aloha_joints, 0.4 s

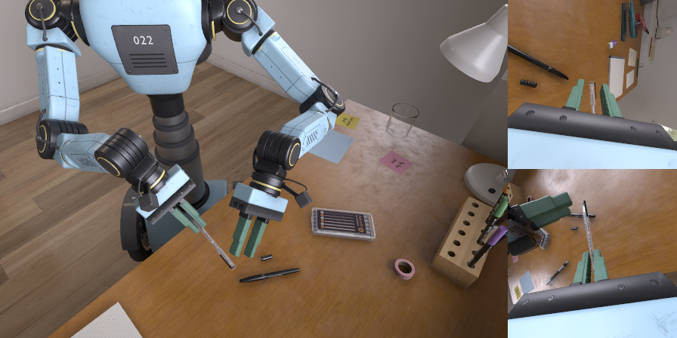R joints 51 -3 -46 80 -134 80 26, 505 132 105, 21 57 -80, 53 -75 -40, 8. L joints 38 45 -36 103 -128 57 72, 572 225 107, 66 -37 -65, 29 -67 68, 31. Torso joints 190. Camera 902 221 653, -71 5 -70, 6 100 1
[0.659, 0.788, -0.637, 1.801, -2.240, 0.997, 1.249, 0.28, 0.886, -0.060, -0.808, 1.390, -2.332, 1.400, 0.456, 0.07, 0.190]

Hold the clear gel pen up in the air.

[0.689, 0.897, -0.646, 1.765, -1.959, 0.942, 0.819, 0.28, 0.906, -0.031, -0.833, 1.349, -2.195, 1.363, 0.146, 0.00, 0.190]
